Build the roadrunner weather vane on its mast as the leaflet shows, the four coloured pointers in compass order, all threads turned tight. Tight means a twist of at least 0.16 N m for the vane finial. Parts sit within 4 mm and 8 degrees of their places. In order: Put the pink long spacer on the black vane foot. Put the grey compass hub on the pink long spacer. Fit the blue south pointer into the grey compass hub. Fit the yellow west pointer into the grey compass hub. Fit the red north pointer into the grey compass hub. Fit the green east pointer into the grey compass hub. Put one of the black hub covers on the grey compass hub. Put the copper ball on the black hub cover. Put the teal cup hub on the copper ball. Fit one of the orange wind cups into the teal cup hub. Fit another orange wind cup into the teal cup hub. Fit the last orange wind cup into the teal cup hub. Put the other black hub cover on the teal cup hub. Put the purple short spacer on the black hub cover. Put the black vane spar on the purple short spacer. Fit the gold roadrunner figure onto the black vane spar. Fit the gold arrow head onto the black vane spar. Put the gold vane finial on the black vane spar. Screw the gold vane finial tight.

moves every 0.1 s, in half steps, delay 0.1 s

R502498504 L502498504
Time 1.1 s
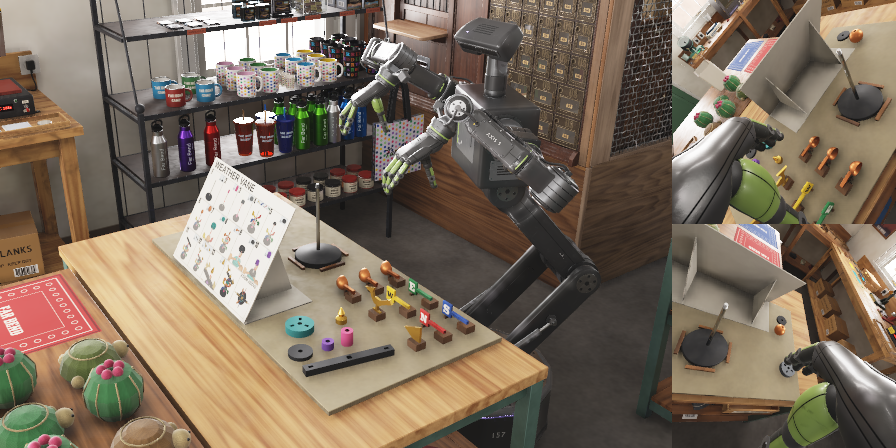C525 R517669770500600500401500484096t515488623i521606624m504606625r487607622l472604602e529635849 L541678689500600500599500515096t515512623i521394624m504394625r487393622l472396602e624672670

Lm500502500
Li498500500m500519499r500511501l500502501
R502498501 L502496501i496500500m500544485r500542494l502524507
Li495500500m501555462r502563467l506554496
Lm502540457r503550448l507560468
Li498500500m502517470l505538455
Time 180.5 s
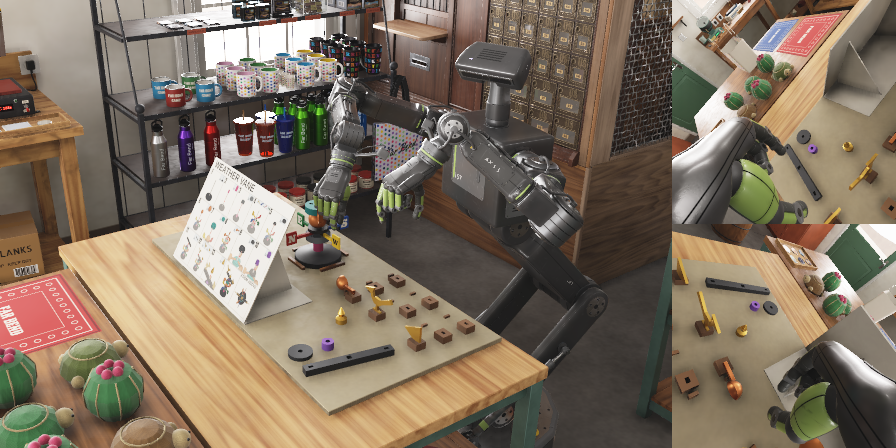C525 R498704692500600500456500410009t515530624i516564625m506544575r490540566l479539559e506651792 L529672632500600501598500520039t515491624i515416626m506456574r490460566l479461560e610669619

B499515480
hold
hold
hold
hold
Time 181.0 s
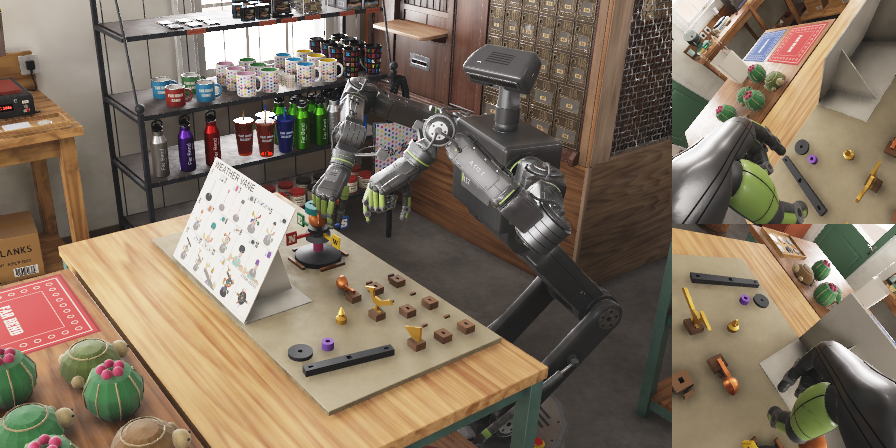C525 R496704694501600500449500414009t515530624i516564625m506544575r490540566l479539559e512651793 L523672632500600500599500513039t515491624i515416626m506456574r490460566l479461560e603669613

hold
hold
hold
hold
hold
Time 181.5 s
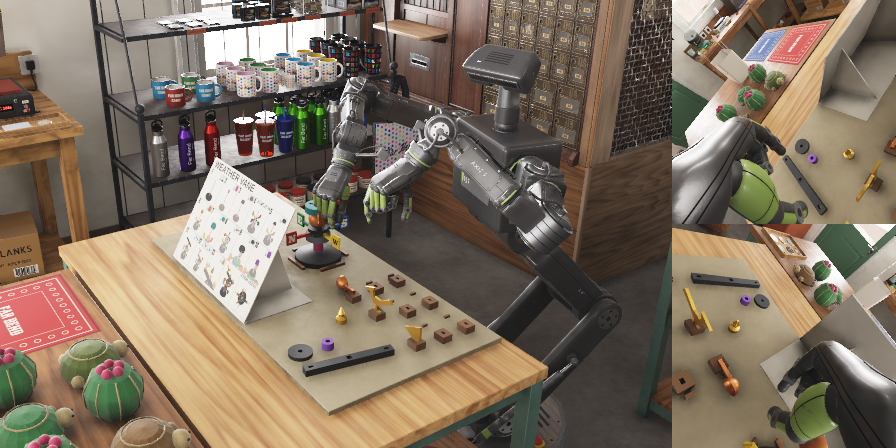C525 R497704693501600500450500414009t515530624i516564625m506544575r490540566l479539559e513651792 L523672631500600500599500513039t515491624i515416626m506456574r490460566l479461560e604669612

R503498500
R507506490500508500500
R511516477499518499500
R519530456497530497500
R524544439496540496500
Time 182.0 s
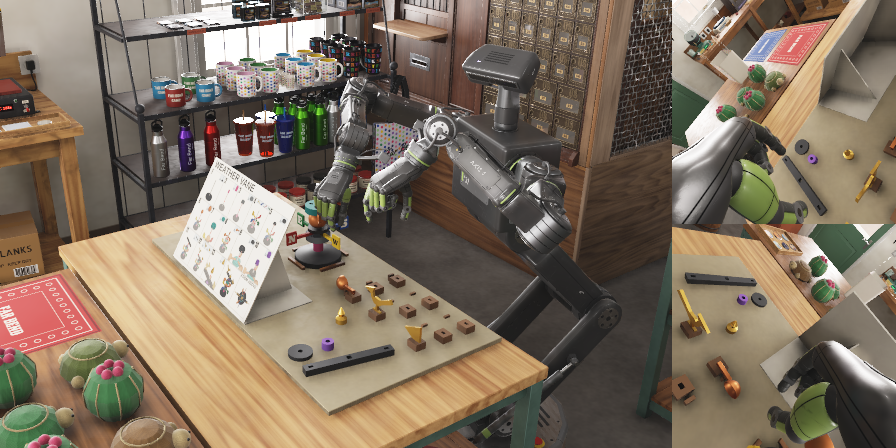C525 R498706691501600500444500417009t515530624i516564625m506544575r490540566l479539559e513650789 L523672632500600500599500513039t515491624i515416626m506456574r490460566l479461560e604669612

R527562434494544497500
R526574438493542499500e516522408
R520576458496530499500
R513572479497518500500
R504554493
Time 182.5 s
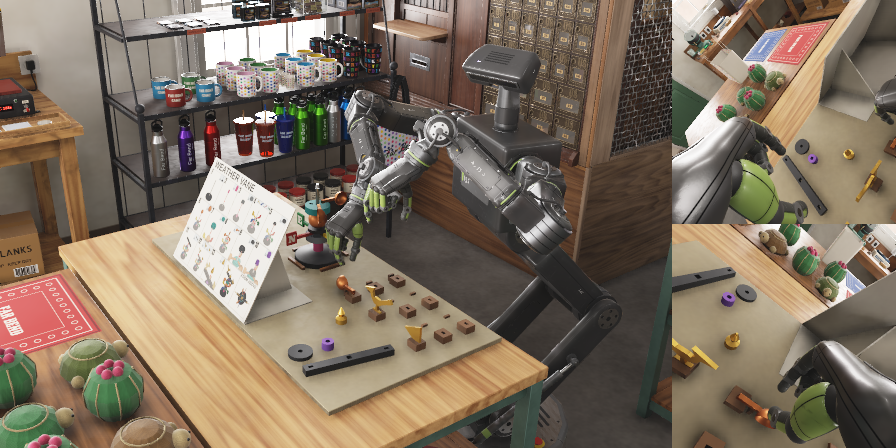C525 R504723675504600495419500441009t515530624i516564625m506544575r490540566l479539559e516655767 L523672632500600500599500513039t515491624i515416626m506456574r490460566l479461560e604669612

R503534500
R501514501500502500500
R503504503
hold
hold
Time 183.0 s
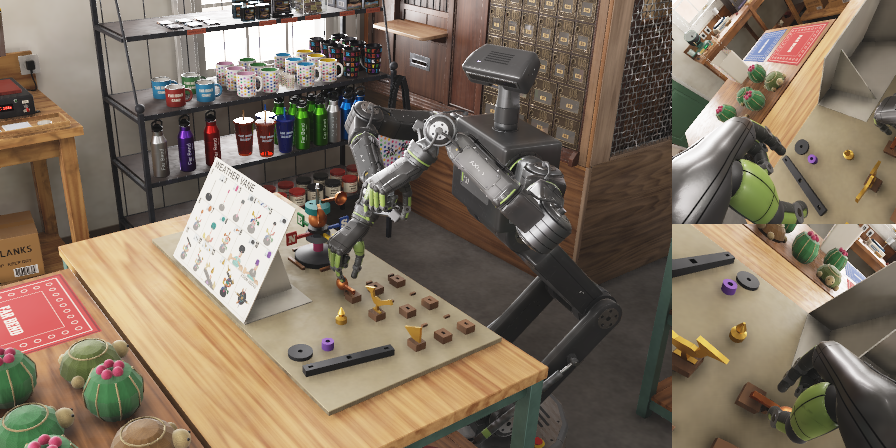C525 R505732673504600495417500445009t515530624i516564625m506544575r490540566l479539559e516660764 L523672632500600500599500513039t515491624i515416626m506456574r490460566l479461560e604669612

hold
hold
hold
R500496500
hold
hold
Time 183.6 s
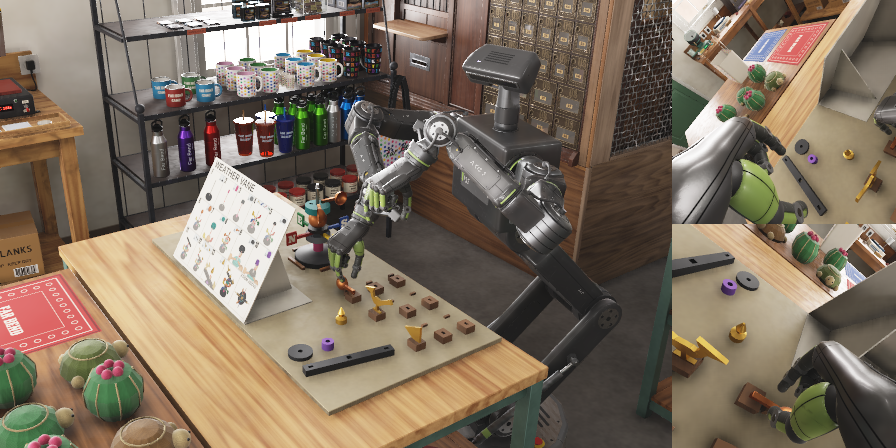C525 R505732673504600495417500445009t515530624i516564625m506544575r490540566l479539559e516660764 L523672632500600500599500513039t515491624i515416626m506456574r490460566l479461560e604669613

hold
R501514504
R501530504499498501500t500504500i500496500
R501534504
R501528504500498500500i500495500e493536501
R500516503t500503500i500495500
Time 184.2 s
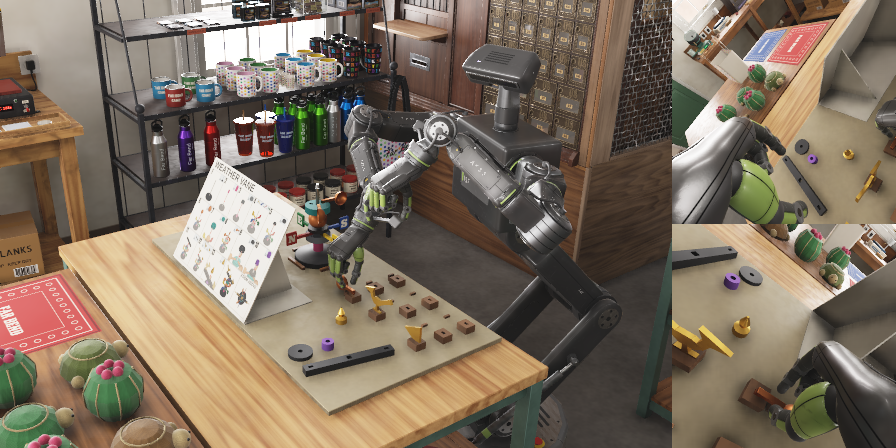C525 R505737674503600494417500444005t515532624i516561625m506544575r490540566l479539559e515664764 L523672632500600500599500513039t515491624i515416626m506456574r490460566l479461560e604669613

Ri501495500
Rt500503501i500501500
Rt500503501
Rt500501499i500497499
Rt500504498i501491498m500500498r500500498l500500499
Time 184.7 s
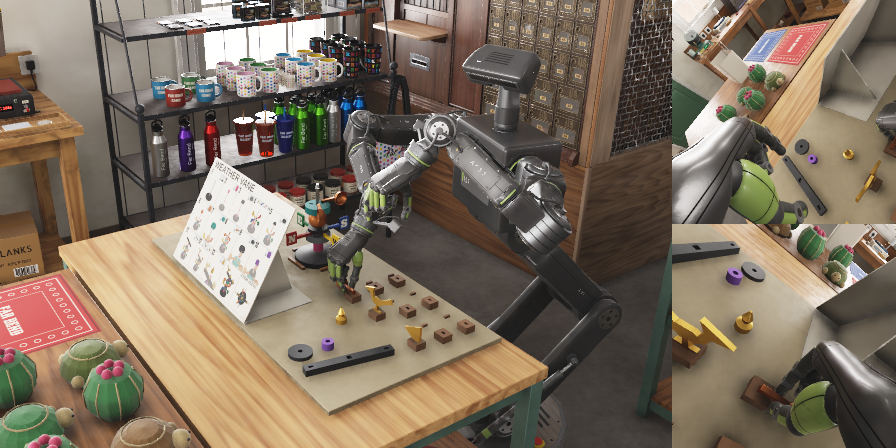C525 R504739674504600494418500443001t515535625i516558626m506544575r490540566l479539559e514667764 L523672632500600500599500513039t515491624i515416626m506456574r490460566l479461560e604669613

Rt500504498i501490498m500500497r500500497l500500498
R503498503t500506498m500500497r500500497l501500497
R504484504t501508498i502491497m500500497r500500497
R503470503t501509497i502490496m500500497r500500497l501501497
R501464501m500500497r500500497
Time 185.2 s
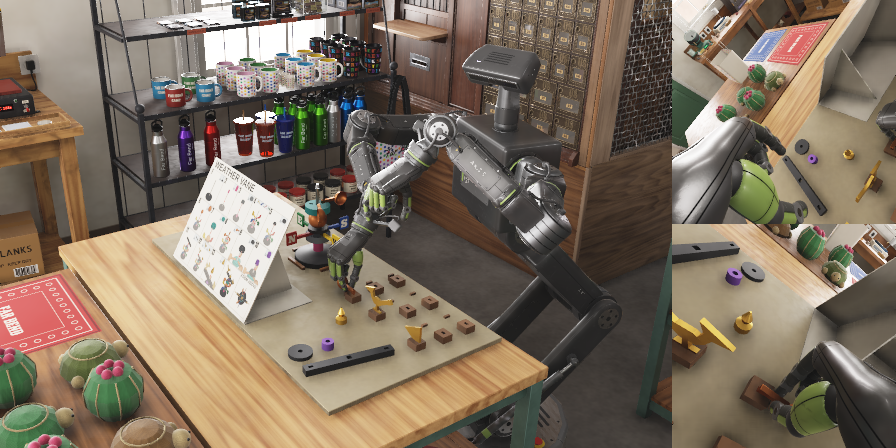C525 R504739674504600495418500443000t516536624i516555626m506544571r490540563l479539557e514667764 L523672632500600500599500513039t515491624i515416626m506456574r490460566l479461560e604669613

R503468503t500506498i501494498m500500497r500500497l500500498
R503480503t500505499i500496499m500500497r500501498l500501498
hold
Rr499502499l500501500
hold
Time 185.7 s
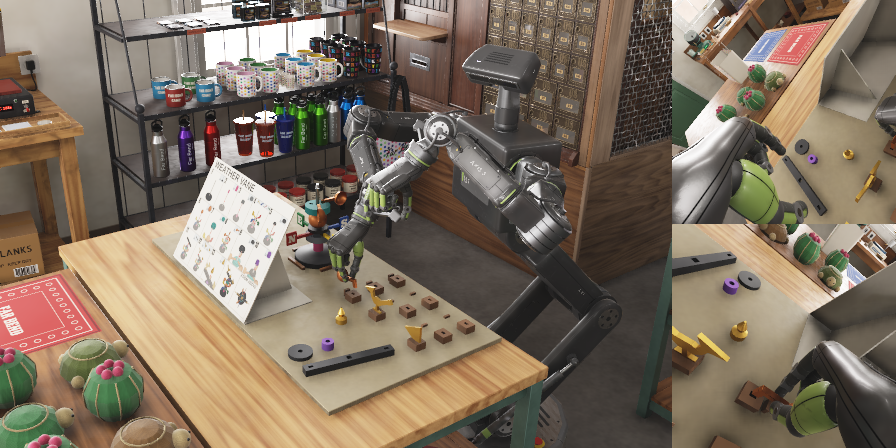C525 R505733674504600494418500443000t515536624i516555626m506544567r490541559l479540553e514664765 L523672632500600500599500513039t515491624i515416626m506456574r490460566l479461560e604669613

R500494503
R491480506500498500500
R480460511500496500500
R463432520501492501500
R450408527501488501500e498458535
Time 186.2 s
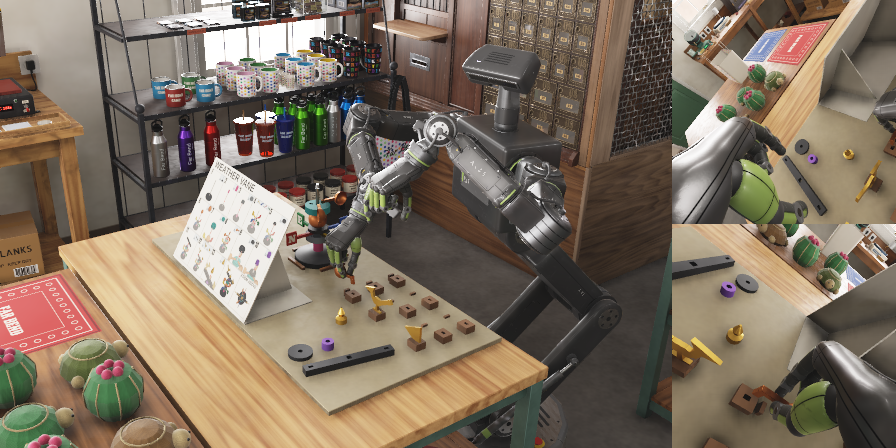C525 R503729674504600495418500442000t515536624i516555626m506544566r490542559l478541554e514662767 L523672632500600500599500513039t515491624i515416626m506456574r490460566l479461560e604669613

R440396536503484503500
R438398545503480503500
R433408560504476504500
R433424575506474506500
R439452592506470506500e491500576
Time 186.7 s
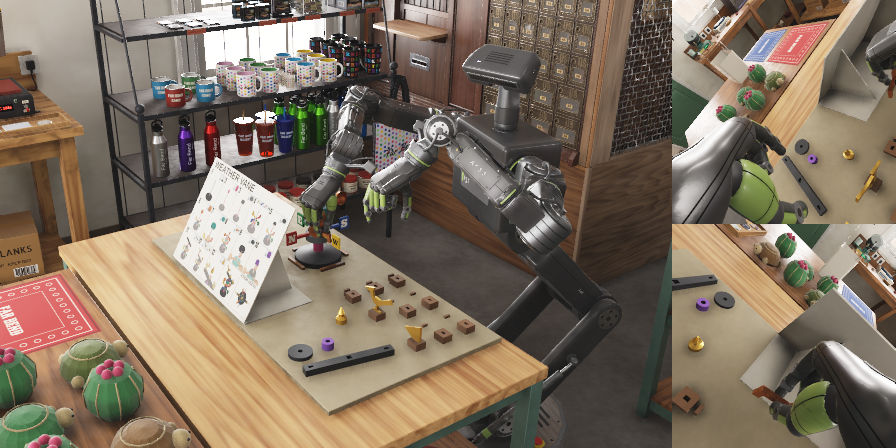C525 R486704685501600498429499430000t515536624i516555626m506544566r490542559l478541554e513653781 L523672632500600500599500513039t515491624i515416626m506456574r490460566l479461560e604669613

R447480606504466507500e491512590
R463494619504466507500e497520605
R479500622504468507500
R497498607504472507500t502505498i501494498
R505498588503478506500i501495498
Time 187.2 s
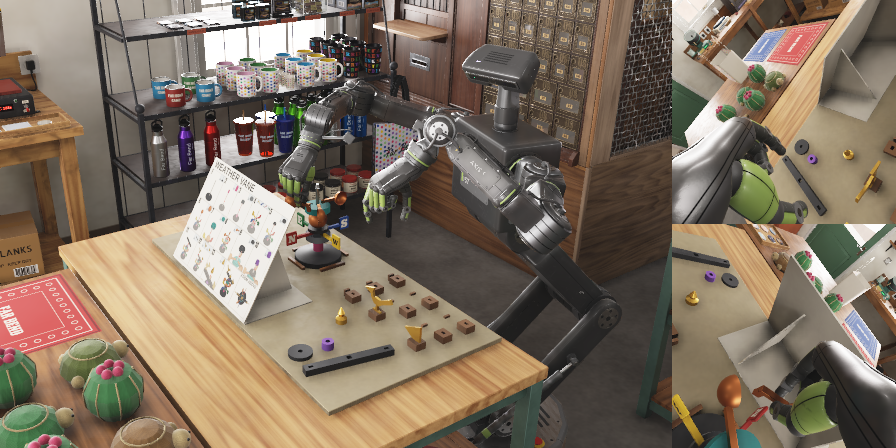C525 R473697713494600501452498412000t515536624i516555626m506544566r490542559l478541554e512656807 L523672632500600500599500513039t515491624i515416626m506456574r490460566l479461560e604669612

R508500562503486503500t502506498i501494498
R505500540501492501500t501505499i501495499
R504498518
hold
hold
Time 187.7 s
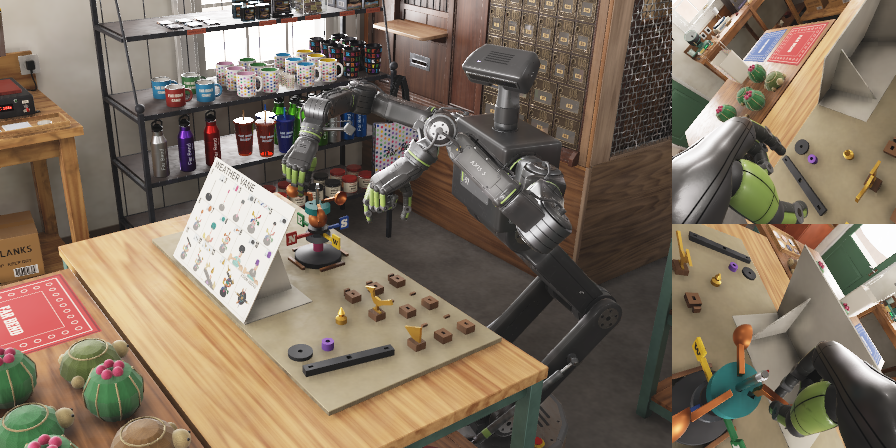C525 R474698728491600501463498407000t516536624i516555626m506544566r490542559l478541554e514660820 L523672632500600500599500513039t515491624i515416626m506456574r490460566l479461560e604669612

hold
hold
R500498503500498500500
R500502503499496501500
R501508501497492506500
R501510501496490507500
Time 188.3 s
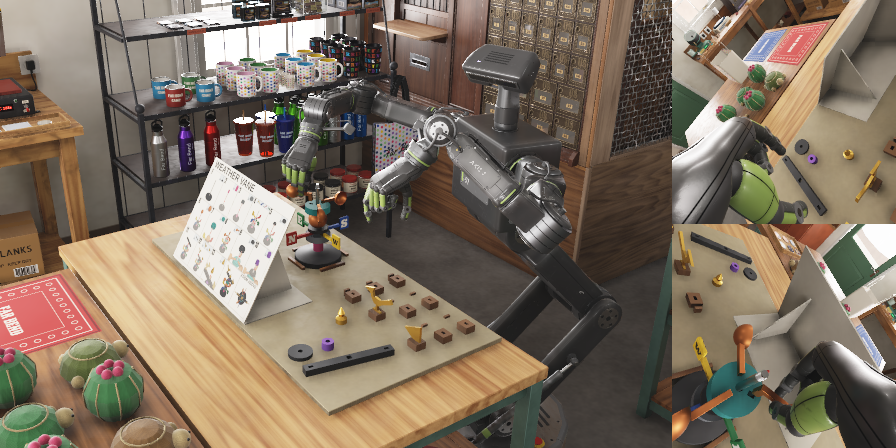C525 R474698728490600501464498407000t516536624i517555626m506544566r490542559l478541554e514660820 L523672632500600500599500513039t515491624i515416626m506456574r490460566l479461560e604669612

R503508503
R503504503
R501504501
R500506503
R500504503
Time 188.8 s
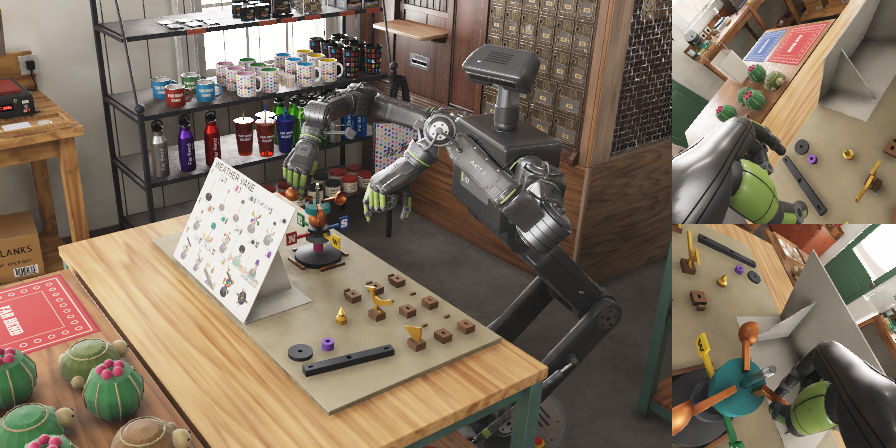C525 R474700728487599499469495405000t516536624i517555626m506544566r490542559l478541554e514662822 L523672632500600500599500513039t515491624i515416626m506456574r490460566l479461560e604669612

hold
hold
R504504501e500494497
R504508501
R501508501
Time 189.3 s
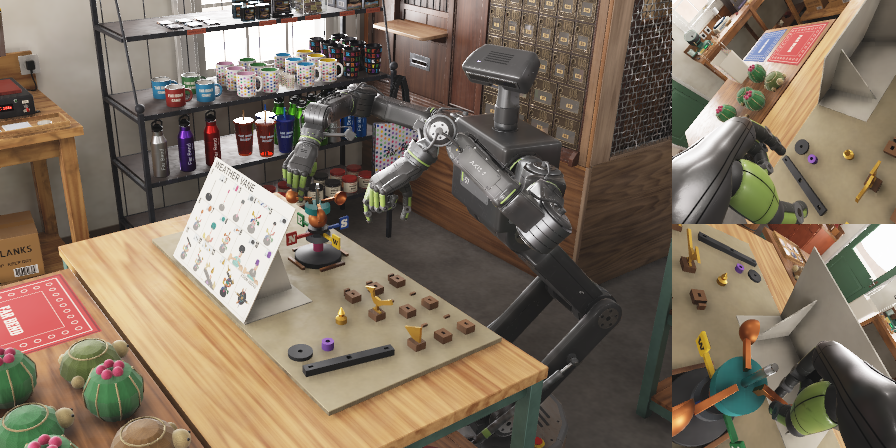C525 R474701728487599499468495405000t516536624i517555626m506544566r490542559l478541554e514662822 L523672632500600500599500513039t515491624i515416626m506456574r490460566l479461560e604669612

R503504503500502500500
R504502507500514500500
R506498511500528500500
R508496517501546501500
R513496521501558501500
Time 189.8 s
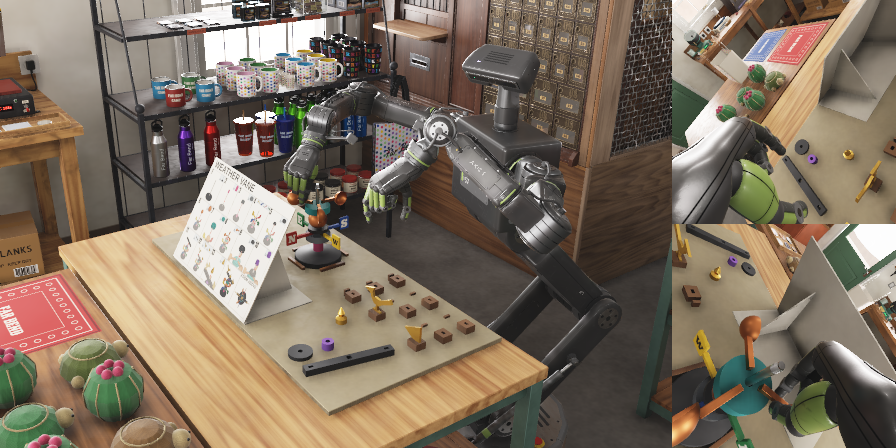C525 R474703729488599500459495409000t516536624i517555626m506544566r490542559l478541554e515661823 L523672632500600500599500513039t515491624i515416626m506456574r490460566l479461560e604669612

R514496520499562501500i500494498
R515496516499558501500t500506498i501493497
R513498513500546500500t500508498i501492497m500501499r500500499l500500499e500476483
R508498509500530500500t500509497i501491496m500501498r500501498l500501498
R504500504500510500500t500508497i501493497m500501497
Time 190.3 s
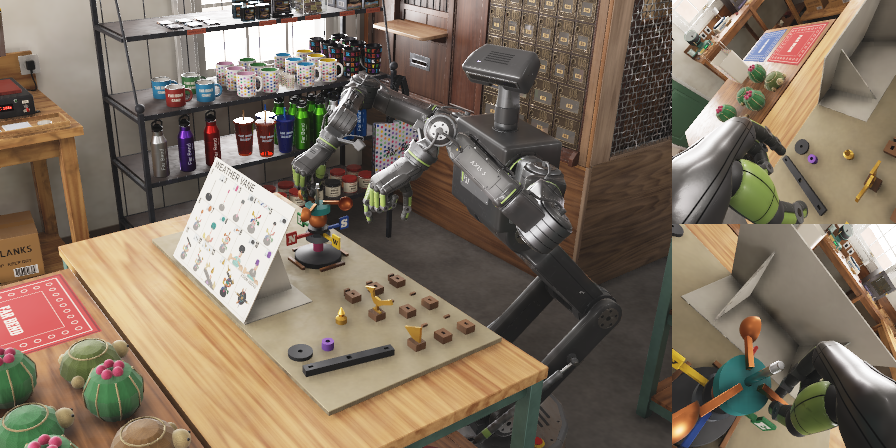C525 R477703733489599506420495440000t516536624i516554625m506544566r490542559l478541553e516655822 L523672632500600500599500513039t515491624i515416626m506456574r490460566l479461560e604669612

R500502503500498500500t500504499i501496499m500500499l500500499
R500502503500496500500t500501500i500498500m500500501r500499501l500499501
Rt501499500i500501500
Rt501497500i500503500
Rt500496500i499504500
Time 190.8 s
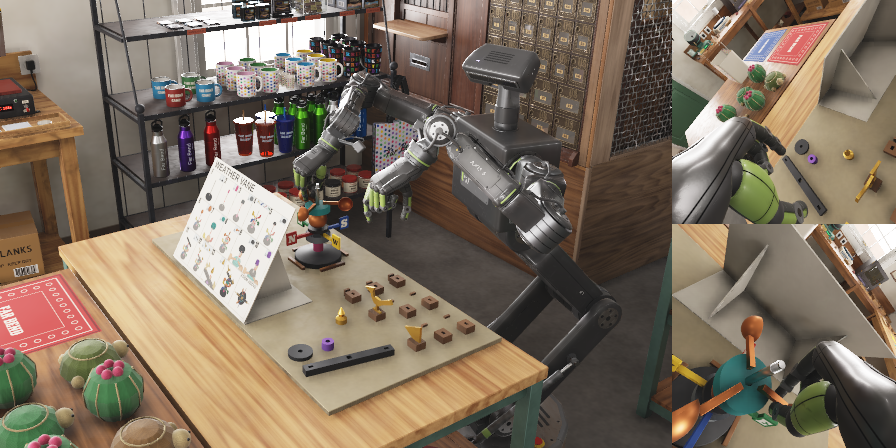C525 R478703734489599507418495443000t516535624i516555626m506545565r490542558l478541553e516655821 L523672632500600500599500513039t515491624i515416626m506456574r490460566l479461560e604669612

hold
R501498501t499500500i499504500m500500502r500500502l501500502
Rr500500504l501499504
Rm500498505l500500503
Rm500500504r500500503l500500503
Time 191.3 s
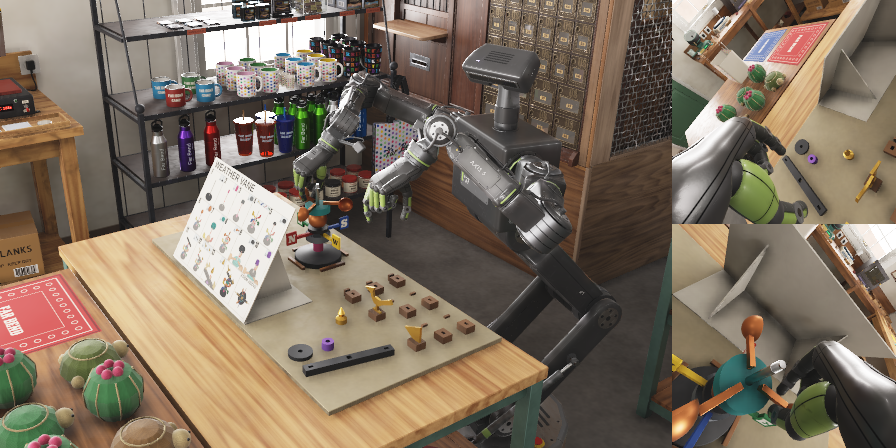C525 R478704734489599507418495443005t515532624i516560626m506545567r490542560l478540555e516655821 L523672632500600500599500513039t515491624i515416626m506456574r490460566l479461560e604669612

Rm500500502r500500502
Rm500500502r500500502
Rm500500502r500500502l500500501
R501494501t500497500i500503500 L499500501t500499500
R504480501m500500502r500499501 L489510497500494500500
R504462501t500498500i500501500r500499501 L475524491500488500500t500503500i500496500
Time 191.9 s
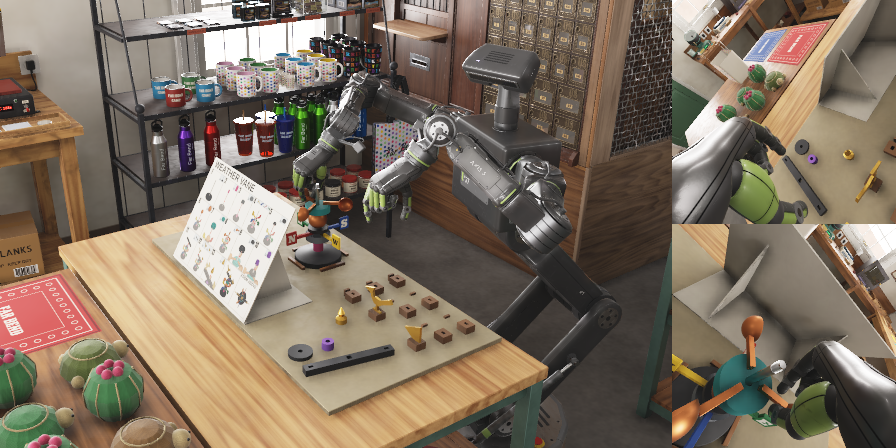C525 R478703734489599507418495443006t515532624i515562626m506544572r490541565l478540558e516655821 L523672632500600500599500513039t515491624i515416626m506456574r490460566l479461560e604669612

R504452507l501499501 L453544481500478500500
R504448521499502499500m500499501 L434562473500470500500
R500450554499504496500 L420578467499464501500
R495452586496506493500e534498565 L417586467497462500500
R491452610494506491500e543504581 L420590470497464500500
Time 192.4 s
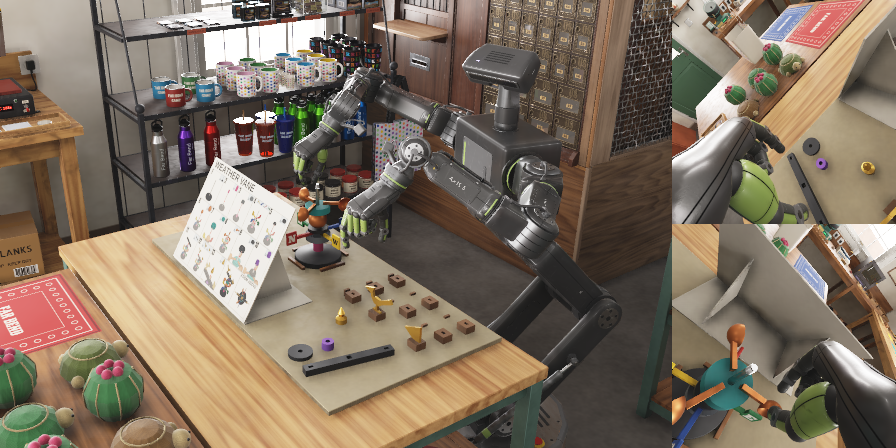C525 R478692739490599507417496444008t515530624i515563626m507543574r490540566l479539559e519651825 L509686625500600501594499535044t515493624i515413626m506456574r490460566l479461560e596673614

R491448619496506493500 L424594471499466501500
R492446620496508493500 L429600471499468501500
R492448617496508493500 L434606470499470501500
R492452600494508494500 L439606473499472501500e447534532
R494460585496506496500 L445608476499474501500e450532535
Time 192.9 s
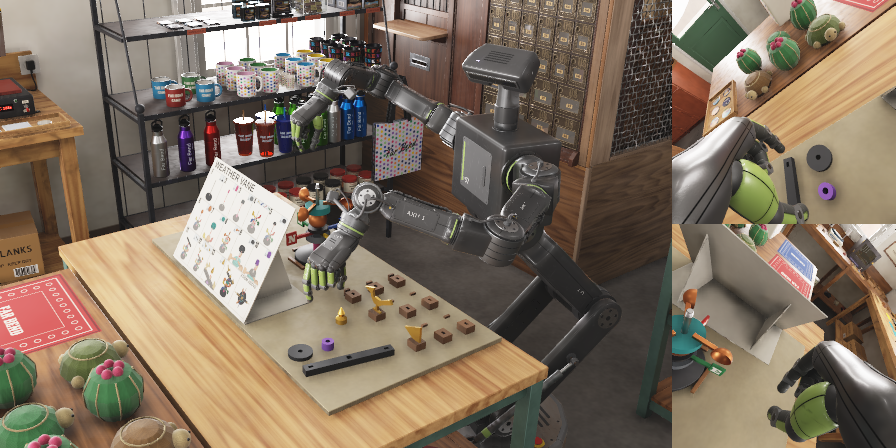C525 R475678769497600502413498450008t515530624i515563626m507543575r490540566l479539559e531655846 L488712617501600501579499561044t515493624i515413626m506456574r490460566l479461560e582682621

R497472559499504496500 L458594480499480501500
R500482537 L468580484499484501500
R501490516 L479556490499488501500
R503494506500500500500 L489536494499494501500
R503496500 L496514496
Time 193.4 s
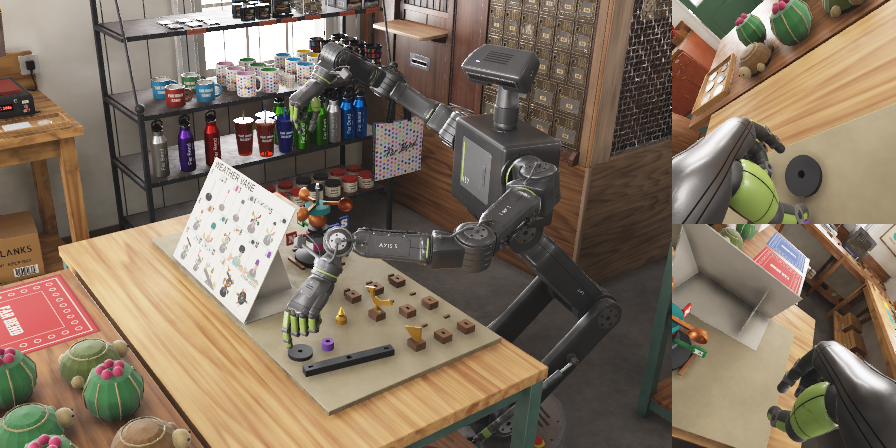C525 R474672784500600500412500453008t515530624i515563626m507543575r490540566l479539559e536657851 L476736613501600500567499574044t515493624i515413626m506456574r490460566l479461560e571690629

hold
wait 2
L503498500
hold
R504500499
R504500496 L503498500500498500500
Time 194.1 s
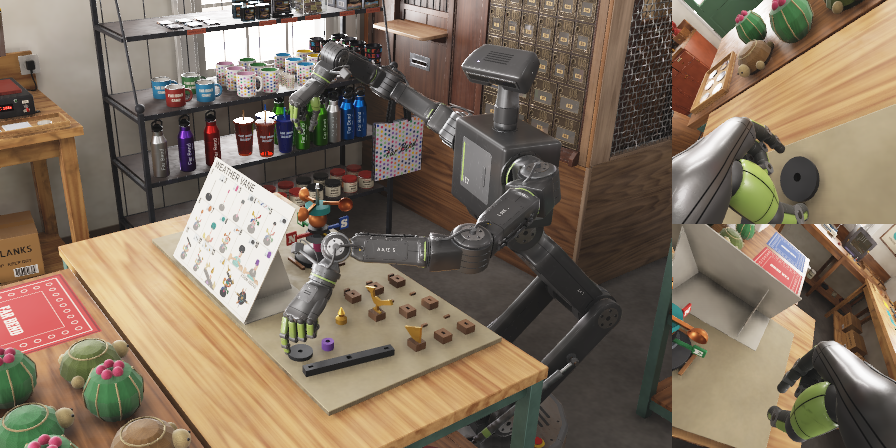C525 R474672784500600500412500453008t515530624i515563626m507543575r490540566l479539559e536657851 L476738612500600500566500575044t515493624i515413626m506456574r490460566l479461560e570691630

R503498497
hold
hold
L501500501
L501504501
L500510500
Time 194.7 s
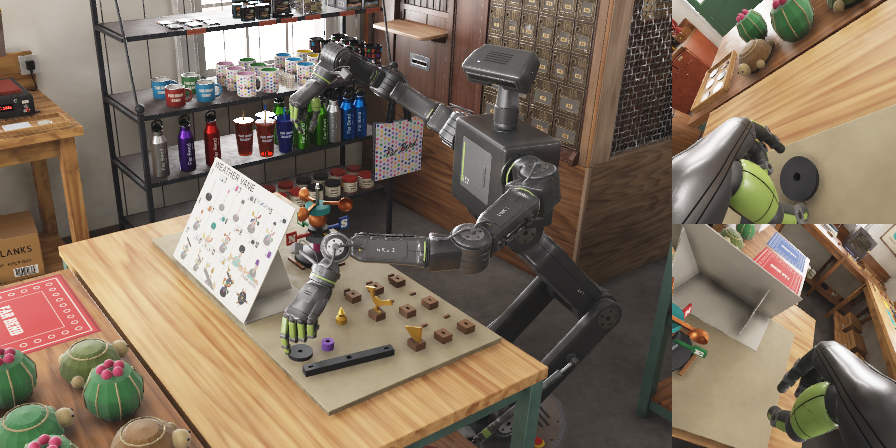C525 R474672783500600500412500453008t515530624i515563626m507543575r490540566l479539559e536657851 L476739612500600500566500575044t515493624i515413626m506456574r490460566l479461560e570691630

L501510499499500501500
L503510500
L503508500
L500508500
L500510500
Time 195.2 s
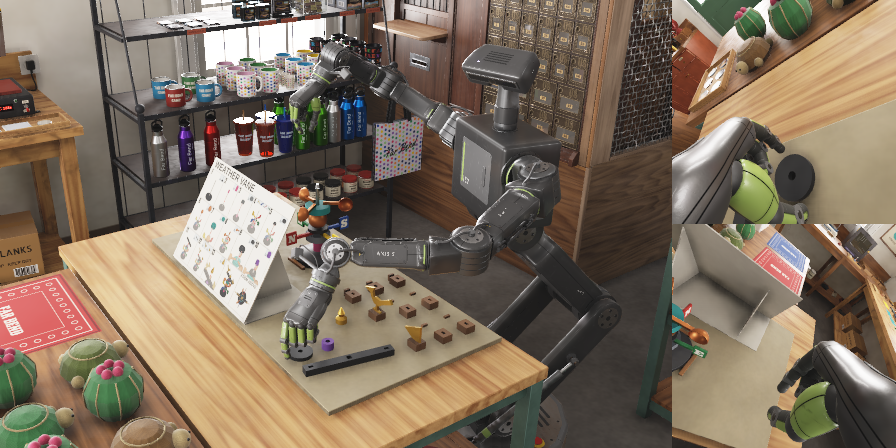C525 R474672783500600500412500453008t515530624i515563626m507543575r490540566l479539559e536657851 L475742612500600499566501575044t515493624i515413626m506456574r490460566l479461560e570693630

L503508500
L503504500
hold
L501500499
L501502499
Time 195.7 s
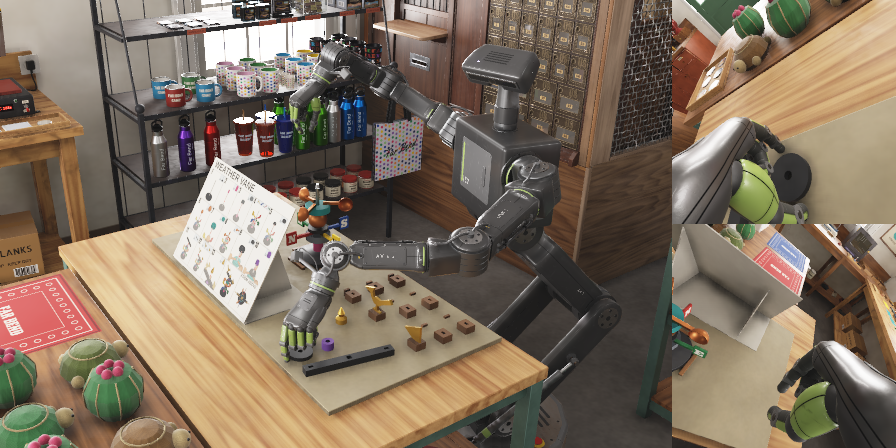C525 R474672783500600500412500453008t515530624i515563626m507543575r490540566l479539559e536657851 L475743612500600499566501575044t515493624i515413626m506456574r490460566l479461560e570693631

L503502500
L503498500
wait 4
Li499501499
L503498500t500494500i499504500
Li500505500
L503500500i500506500
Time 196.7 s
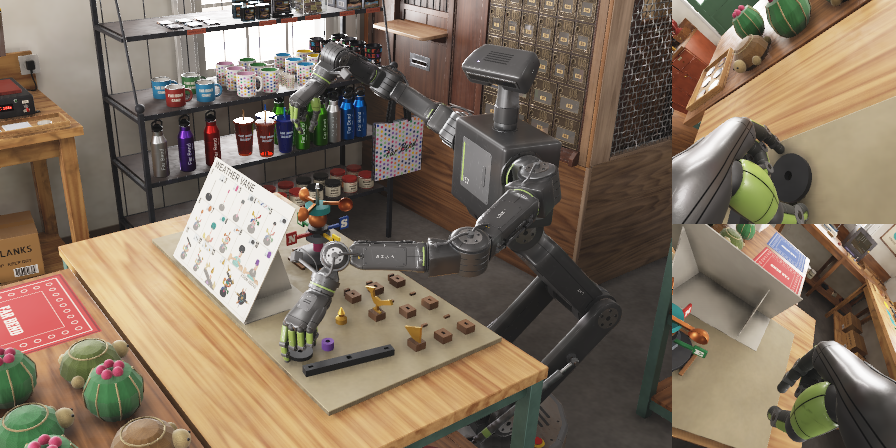C525 R474672783500600500412500453008t515530624i515563626m507543575r490540566l479539559e536657851 L475744612500600499566501575043t515493624i515414625m506456574r490460566l479461560e570694631

Lt500496500i500505500
Lt500496500i500505500
Li500505500
Lt500496500i500505500
Lt500496500i500505500
Lt500495500i500505500
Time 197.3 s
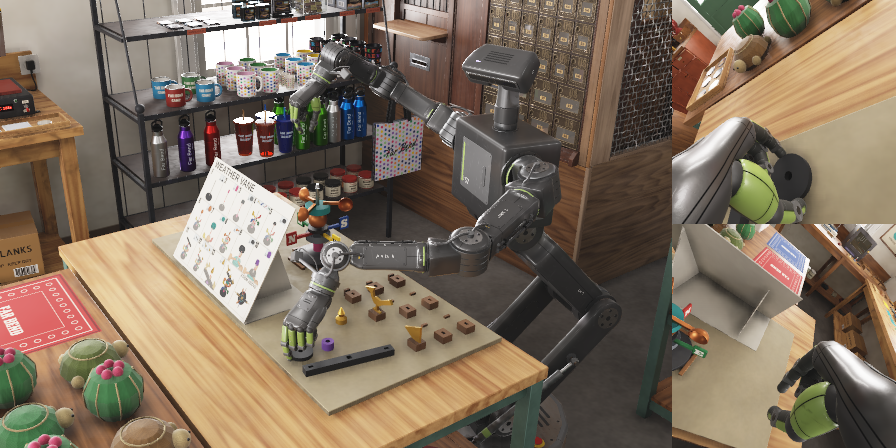C525 R474672783500600500412500453008t515530624i515563626m507543575r490540566l479539559e536657851 L475744612500600499566501575033t515487624i514422625m506456574r490460566l479461560e570694631

Lt501499500i501501500
Lt501495500i501506500m500500499r500500499l500500499
Lt501490499i502510499m500500497r500500497l500500497
Lt501487499i502513498l501500497
Lm500500497r500500497
Lt500487499i501514498m500500497r500500497l501499498
Lm500500497l500500498
Lt501487498m500500497r500500497l500500498
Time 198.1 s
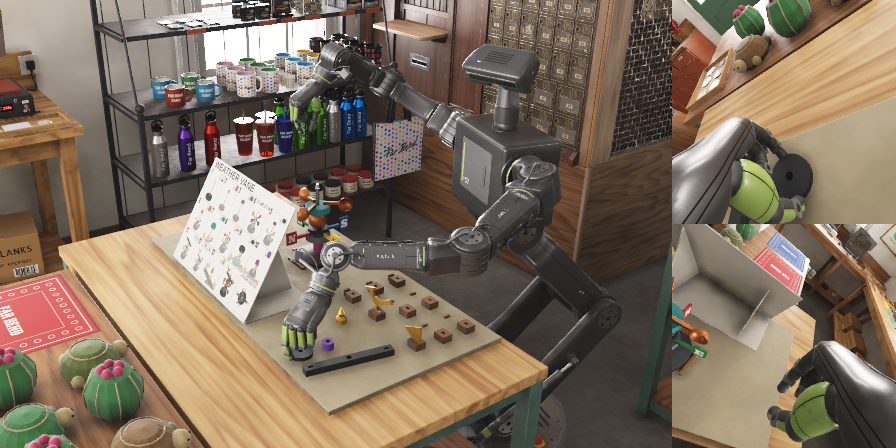C525 R474672783500600500412500453008t515530624i515563626m507543575r490540566l479539559e536657851 L475744612500600499566501575031t515486624i516424625m506456570r490460562l479460556e570694631

Li501513498m500500497r500500497l500500498
hold
L503500500m500500497r500499497l500499498
hold
hold
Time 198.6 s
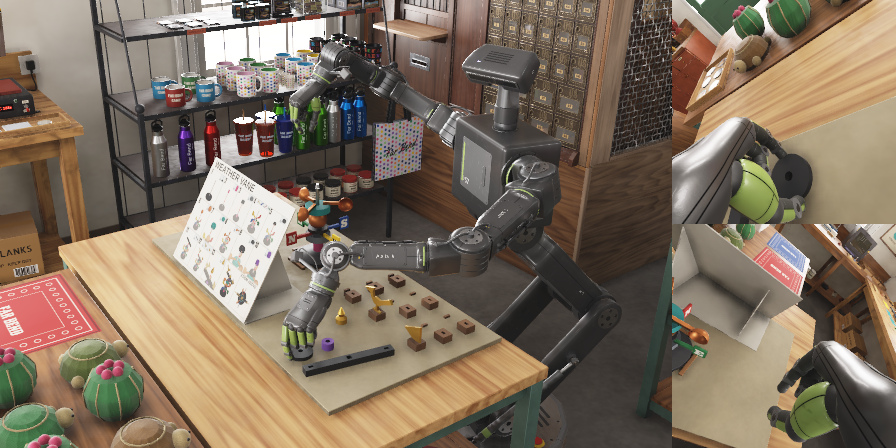C525 R474672783500600500412500453008t515530624i515563626m507543575r490540566l479539559e536657851 L475744612499600499566501575030t515485624i515424625m506456565r490459558l479460553e570694631

Lm500499498r500499499l500499498
hold
L503496500
L503484500r499499499
L503476500
L500480500
L501490501
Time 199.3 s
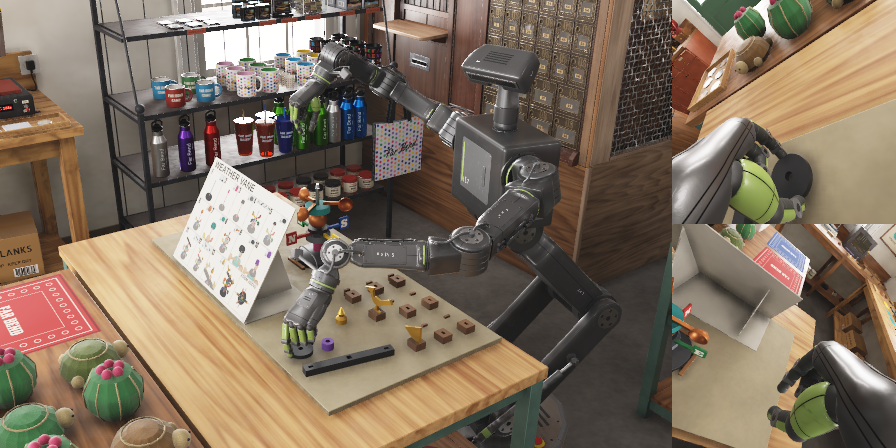C525 R474672783500600500412500453008t515530624i515563626m507543575r490540566l479539559e536657851 L475741612500600499566501575031t515485624i515424625m506455563r490458556l478458551e570693630

L501494501
hold
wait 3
L503498497
hold
hold
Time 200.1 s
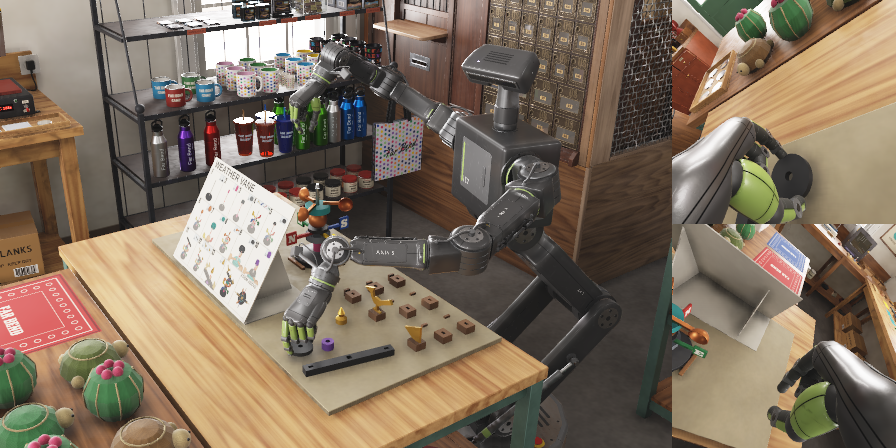C525 R474672783500600500412500453008t515530624i515563626m507543575r490540566l479539559e536657851 L475740612500600499566501575031t515485624i515424625m506455563r490458556l478458551e570692630

hold
L511480509499504501500
L521460519499506501500
L532432530500510500500
L544410538501516499500
